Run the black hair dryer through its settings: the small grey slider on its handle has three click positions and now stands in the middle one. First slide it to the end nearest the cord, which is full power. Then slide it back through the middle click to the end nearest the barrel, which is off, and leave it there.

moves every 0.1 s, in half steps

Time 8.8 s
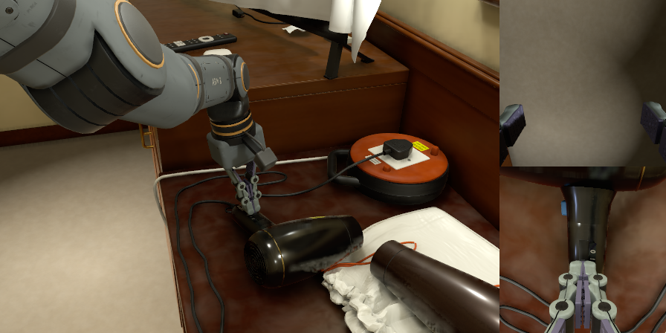C532 R499622415516599502414515451000e470533342 L305599386500600500403500476106e325547307

R515528471
R515528470
R516528468
R515528471
R514528473
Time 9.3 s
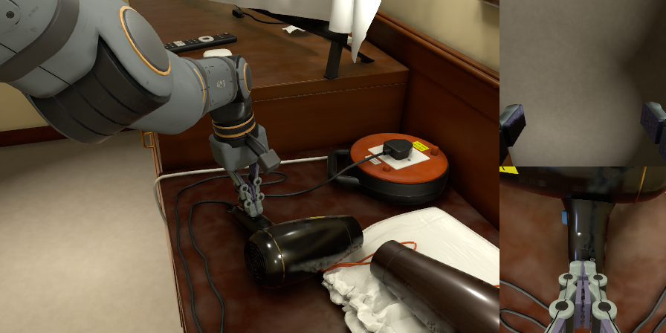C532 R500621412516599503415516450000e471534339 L305598386500600500403500477106e325547307

R513528475
R515528471
R518528469
R520528465 L507496499
hold
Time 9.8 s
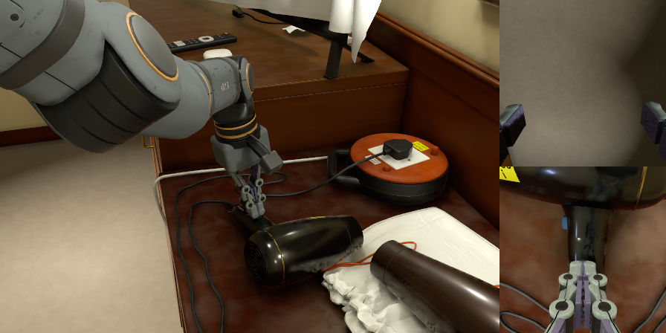C532 R501621411516599503415516450000e473535337 L305599386500600500403500476106e325547307

hold
hold
R506502501499500502500
R508496492497500501500
R511482485497502501540
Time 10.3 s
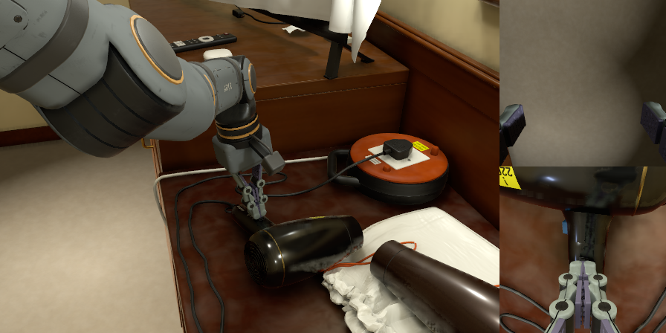C532 R501621410516599502415515450000e474535336 L305599386500600500403500477106e325547307

R510444482497502501540
R507402484498500499540
R501370494500500500540 L498498495
R498366495500500500540
R496384498500500500540
